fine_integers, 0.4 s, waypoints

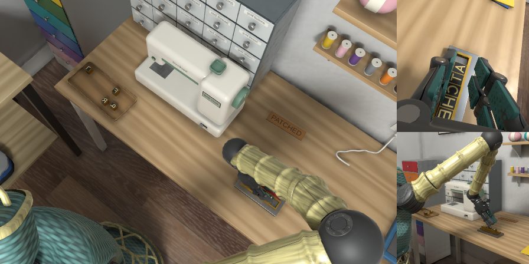R 547 -442 87, -9 -67 -73, -99 13 0, 29. Camera 176 -281 1286, 36 11 -93, 44 -90 6
54703,-44234,8705,16526,-18805,6478,2925

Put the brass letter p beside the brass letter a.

56352,-29126,8836,19833,-16142,7828,2925
